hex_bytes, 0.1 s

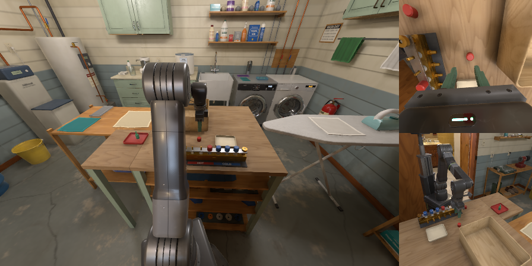R 2 439 669, 0 100 -1, 4 1 100, 42. Base. Camera 1415, 0 58 81, 100 0 0

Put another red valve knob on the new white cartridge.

8148328D48008008009E6800800800
